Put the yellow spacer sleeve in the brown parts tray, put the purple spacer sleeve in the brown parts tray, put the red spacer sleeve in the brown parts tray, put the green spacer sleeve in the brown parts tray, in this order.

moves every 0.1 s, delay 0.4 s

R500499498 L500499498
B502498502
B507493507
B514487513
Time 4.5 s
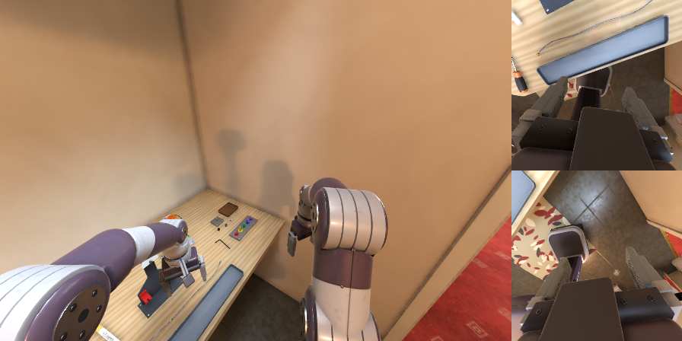C527 R541636361500600500589500545094e532545300 L444645332500600500589500545094e444553272

B522480520
B529474526
B535468532
B540463537
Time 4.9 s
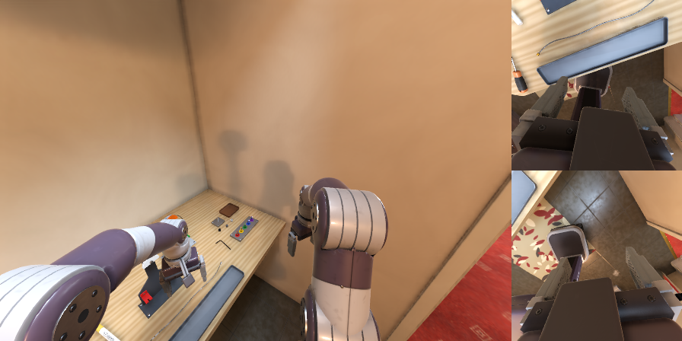C527 R541635361500600501589500545094e533545302 L444645332500600500589500545094e444553274

B545460541
B548458544
B550456546
R498499500 L498500500 B551454547
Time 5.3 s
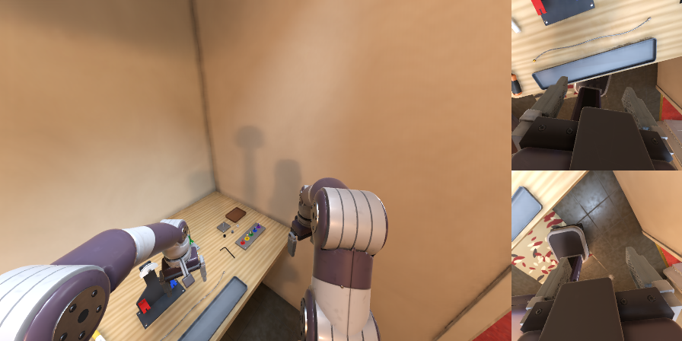C527 R541636361500600500589500545094e532545301 L444645332500600500589500545094e444553273

B552454547
B551455546
B548457544
B545460541
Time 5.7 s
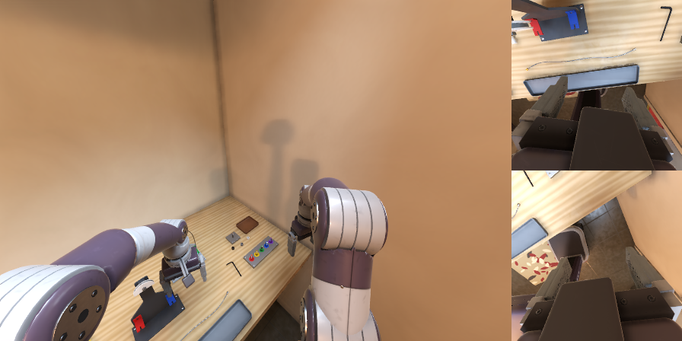C527 R541636361500600500589500545094e532545301 L444645332500600500589500545094e444553272

R499498497 B541464538
B535469533
B529474527
B522480520
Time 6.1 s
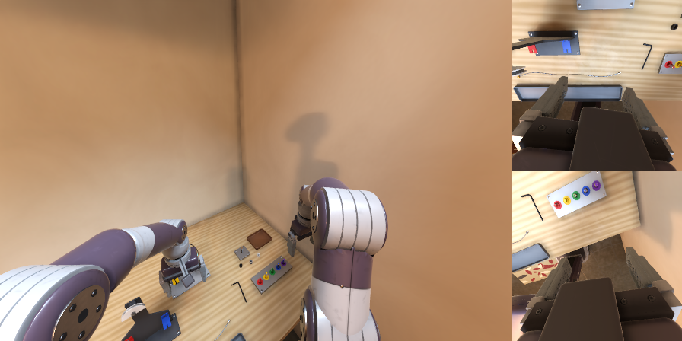C527 R541636360500600500589500545094e532545300 L443645331500600500589500545094e443553271

B515486514
B507493507
hold
hold
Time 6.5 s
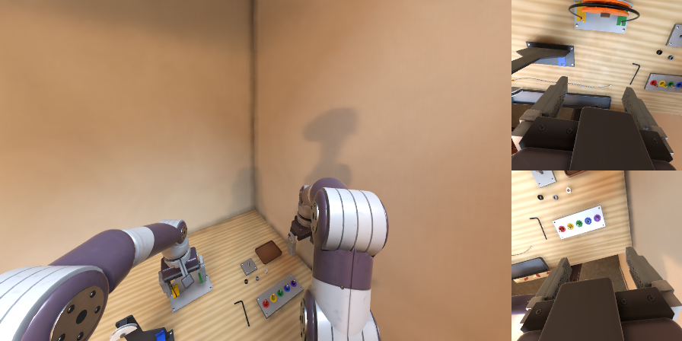C527 R541636360500600500589500545094e532545299 L444645331500600500589500545094e443552270

hold
L500500501
hold
hold
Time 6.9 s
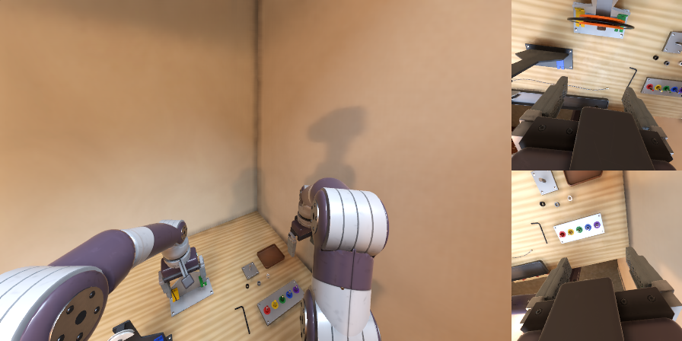C527 R541635360500600500589500545094e532545300 L444645331500600500589500545094e444552272

hold
R499500497500501500485
R495508496500508500500
R491517494500516500470
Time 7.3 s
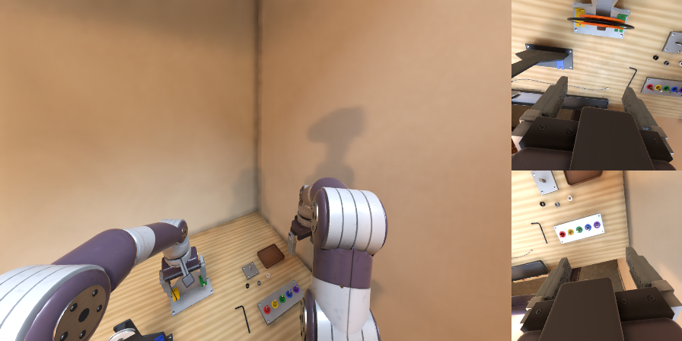C527 R541636361500600500589500545094e532545300 L444645332500600500589500545094e444553272

R488522492500519500500
R486524490500520500485
R486524489501520500500
R487525489501519500484
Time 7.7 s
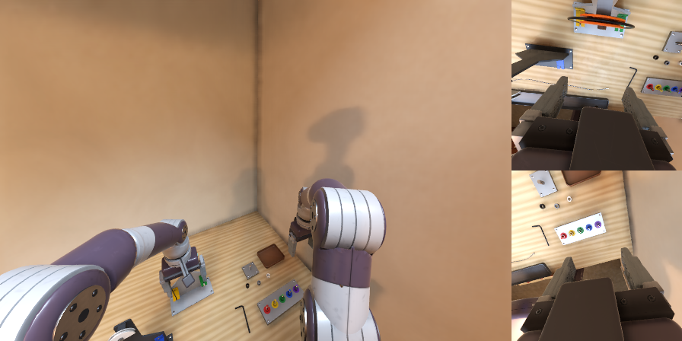C527 R539640360500600500594500534063e532546301 L444645332500600500589500545094e444553272

R487525490500519500500
R486525491500519500500
R486525490500520500500
R487525490501520500500
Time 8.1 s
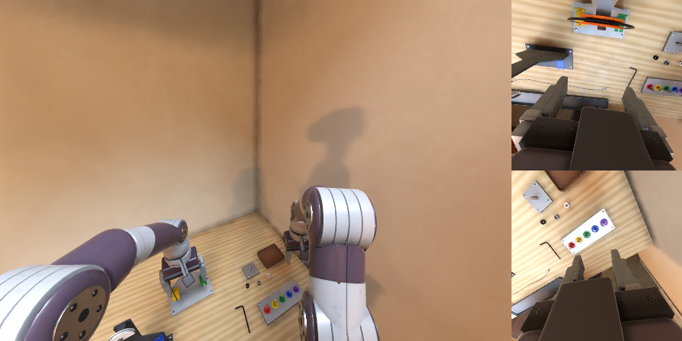C527 R534651356500600500600500505032e530547304 L444645332500600500589500545094e444553272

R487525490501519500500
R487525490500519500500
R487525491500519500500
R487525491501520501500
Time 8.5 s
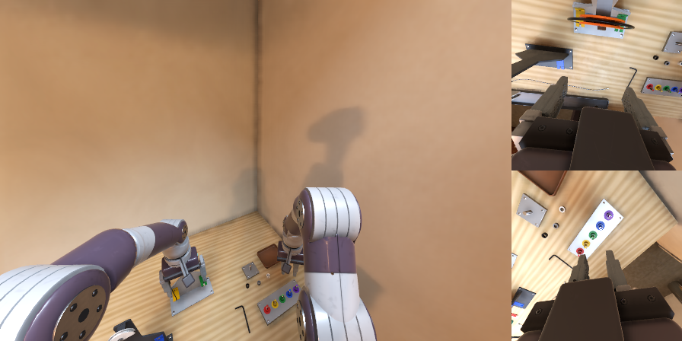C527 R528663352501600500597499475032e528550309 L444645332500600500589500545094e444553272

R488525490501520501500
R489526491501519500500
R490526493500519500500
R491524494500520500500
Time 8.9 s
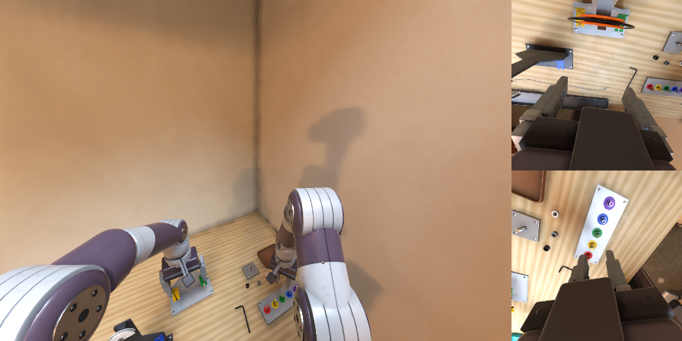C527 R523674349501600500585499448032e525555316 L444645332500600500589500545094e444553272

R495520495501520500500
R497514497501518501500
R499507498501511501500
R500502498500504500500
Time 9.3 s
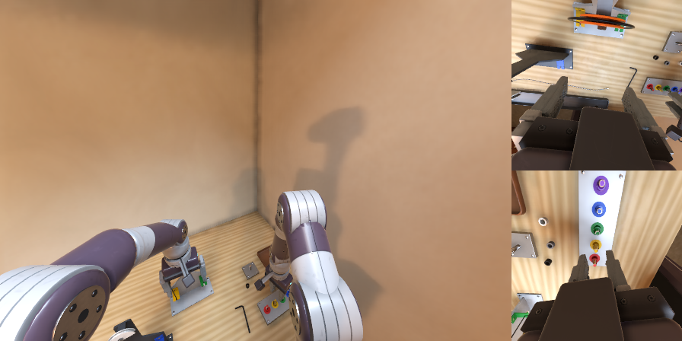C527 R518686346501600499567499425032e521562324 L444645332500600500589500545094e444553272

hold
hold
hold
hold
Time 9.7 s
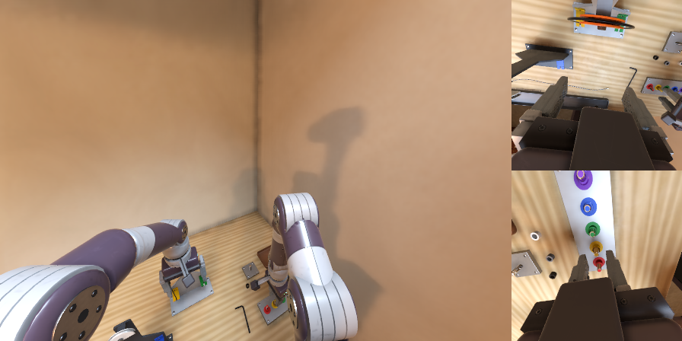C527 R518690345500600500552500415032e521566326 L444645332500600500589500545094e444553272

R499498499
R499498498
hold
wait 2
R500509500
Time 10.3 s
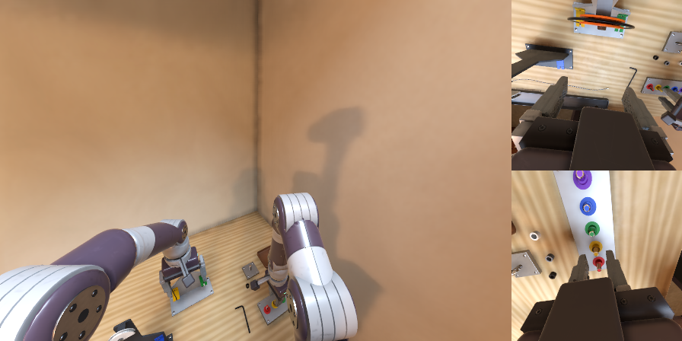C527 R518690345500600500553499415032e520565326 L444645332500600500589500545094e444553272

R500520501
R500522501
R500519500
R500512499
R500506499
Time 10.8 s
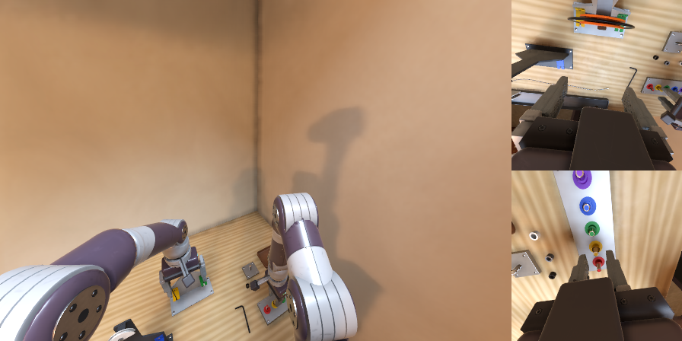C527 R518694346500600499553499415032e520569330 L444645332500600500589500545094e444553272

R500502499
hold
hold
R500499499500500500479
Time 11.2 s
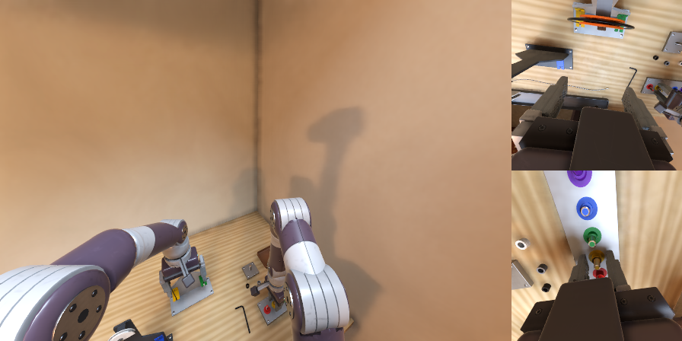C527 R518700346500600499553499415032e520574333 L444645331500600500589500545094e444553272

hold
hold
hold
hold
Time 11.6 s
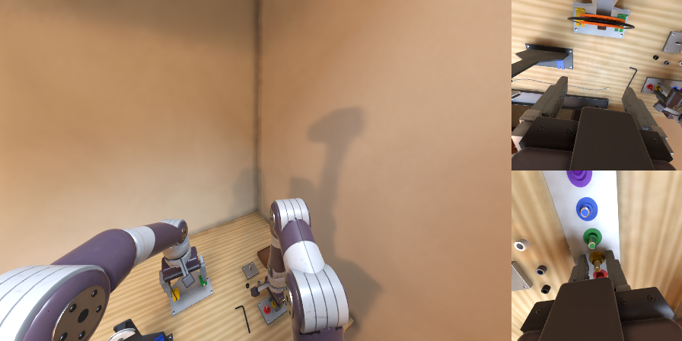C527 R518701346500600500553499415031e520575334 L444645332500600500589500545094e444553272

hold
R499492499
R499484499
R500474499
R500468502
R497470517500500500500
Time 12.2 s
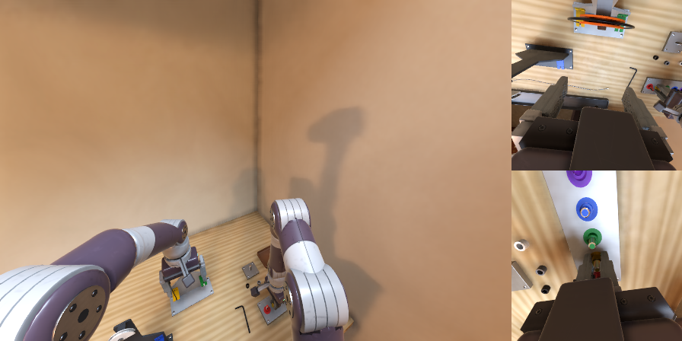C527 R518700346500600499553499415015e520574333 L444645331500600500589500545094e444553272

R495476535
R493487547
R493497552
R493501553
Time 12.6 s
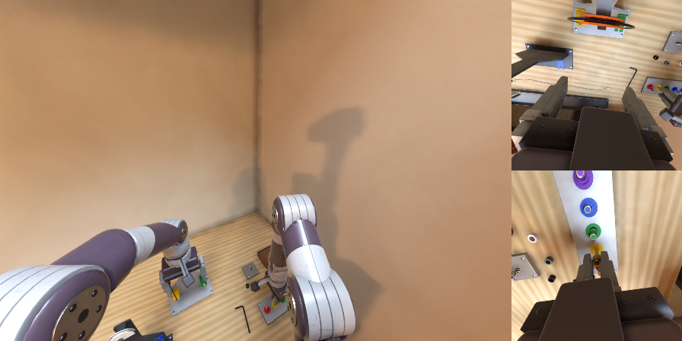C527 R518689347500600500553500415015e521565326 L444645332500600500589500545094e444553272

R493501553
R492502553
R492504551
R493510545
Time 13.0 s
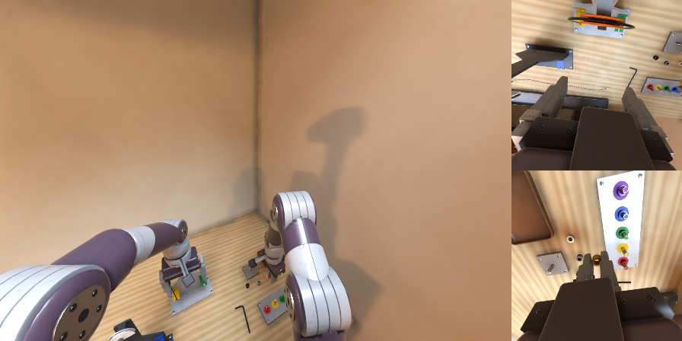C527 R514685367500600499553499415015e520569333 L444645332500600500589500545094e444553272

R495517536
R497520521
R499518508
R499510501
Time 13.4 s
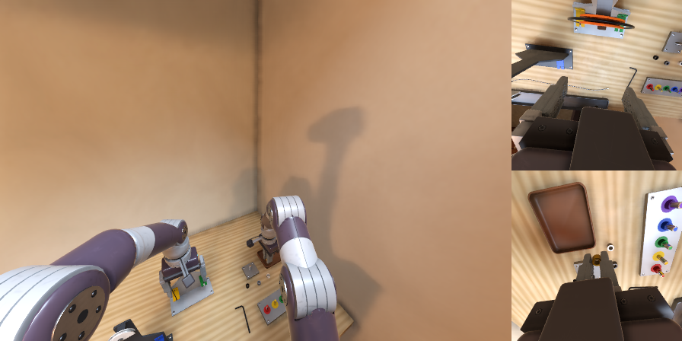C527 R511687390500600498553499415015e518582343 L444645331500600500589500545094e444553272

R500503499
hold
hold
R498507498
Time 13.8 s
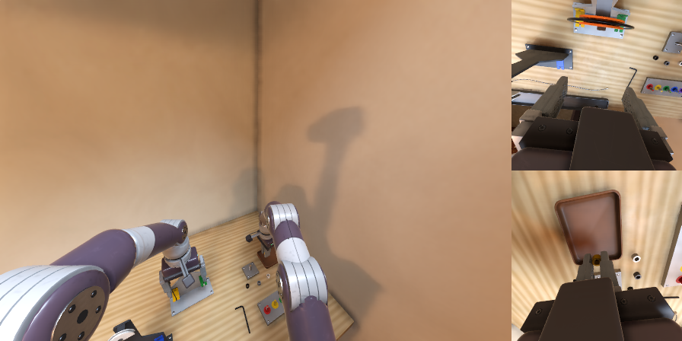C527 R510695397500600499553499415015e518590347 L444645331500600500589500545094e444553271

R498514498
R499515498
R499513498
R499508498
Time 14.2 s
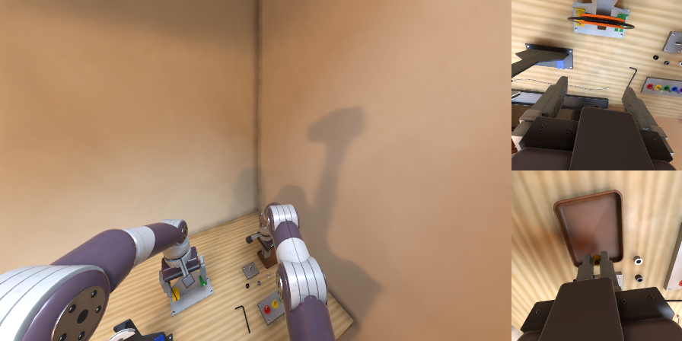C527 R510695398500600500553500415015e518591347 L444645331500600500589500545094e444553272

R500504498501500500517
R500500499
hold
hold
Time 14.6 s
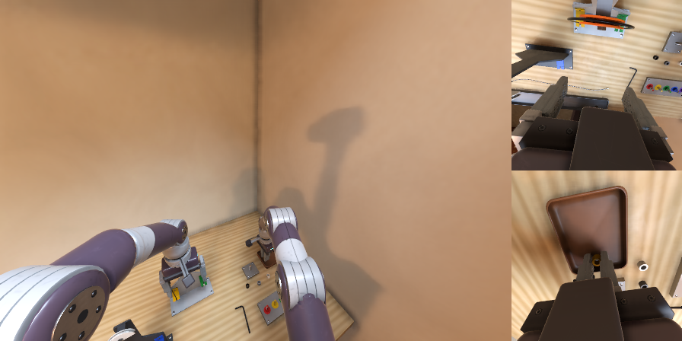C527 R509702397500600499553499415015e517595349 L444645331500600500589500545094e444553272

hold
hold
R500488499
R501476498
R505467492
